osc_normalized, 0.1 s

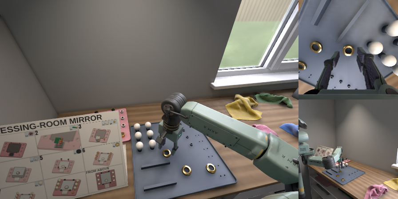R 574 -86 56, 0 0 -100, 65 76 0, 50. Base. Camera 244 0 549, 83 0 -56, 0 -100 0

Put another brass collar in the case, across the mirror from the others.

[-0.001, 0.000, -0.070, 0.000, 0.000, 0.000, 0.17, 0.000, 0.000, 0.000]
